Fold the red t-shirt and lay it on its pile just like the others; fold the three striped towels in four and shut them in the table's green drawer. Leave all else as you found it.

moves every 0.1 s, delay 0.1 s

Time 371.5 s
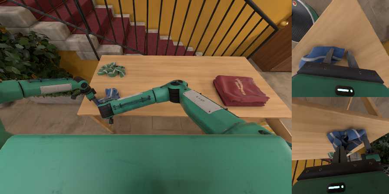C558 R437653337477574563406500466003e540600321 L394676352503600496439505579044e354565291 E500557

L502501498
L503501497500500500489
L503500496
L503500495500500500493
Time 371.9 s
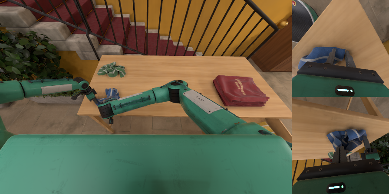C558 R437653337477574563406500466003e540600321 L394677352503600496438505579033e354566291 E500557

L503500495
L503500495500500499493
L504500495
L503500496500500500494
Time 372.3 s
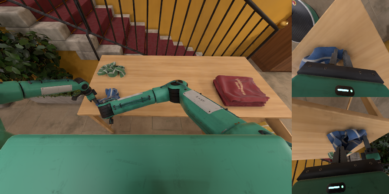C558 R437653337477574563406500466003e540600321 L395677351503600496438505579019e353566290 E500557

L503500496
L503500496500500500496
L503500496
L503500496500500500495
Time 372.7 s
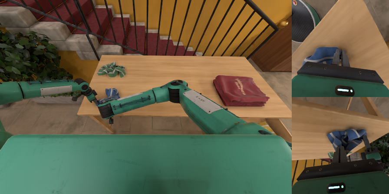C558 R437653337477574563406500466003e540600321 L395677350503600496438505579007e353566290 E500557

L503500496
L503500496
Le502498504
hold
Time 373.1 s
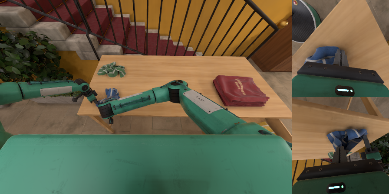C558 R437653337477574563406500466003e540600321 L397677348504600496438505579002e353565290 E500557

hold
hold
hold
R504497501497496495500 L501491499500502501500
R506494502495493490500 L501482498501504501500
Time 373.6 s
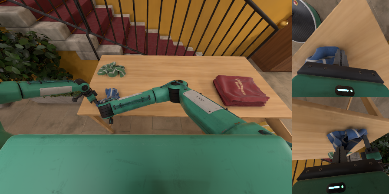C558 R437652337477574563406500466003e540600322 L397677348504600496438505579002e353564290 E500557

R507493503493492488500 L501478499501505501500
R508493502493491488500 L500478499501505501500
R508493502493491488500 L501478499501505501500
R508493503494492488500 L501478499501504501500
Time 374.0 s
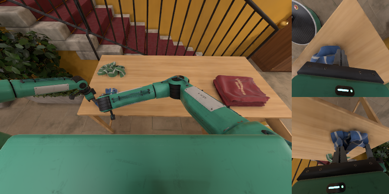C558 R439650338483583553412512454003e540594324 L397669348502600497444504583002e351561287 E500557

R507493503494492488500e494484505 L501478499501504501500
R508493502493491488500e494483505 L501478498502505501500
R508493502493491488500 L501478498502505501500
R509491502493491489500 L502477499501505501500
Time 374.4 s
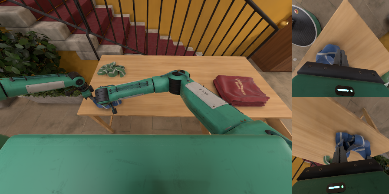C558 R442648339493590543422522441003e538587327 L397659348501600499449501586002e349558283 E500557

R515483503494490491500 L507472498502506501500
R521473504494489493500 L512466497503507500500e496488494
R524469503493488494500 L514463497504508501500
R524469504493487494500 L514462496504509501500
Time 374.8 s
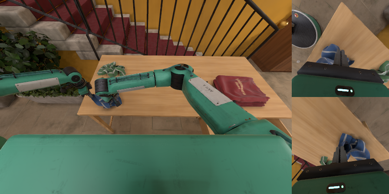C558 R448641341500594534436526428003e541581329 L399648347500600502457498590002e347554280 E500557

R524470504493487494500 L513463496503509501500
R523470504493487494500 L513463497503508500500
R524470504493488494500 L514464497503508500500
R524469504493488494500 L514463497504508501500e500489498
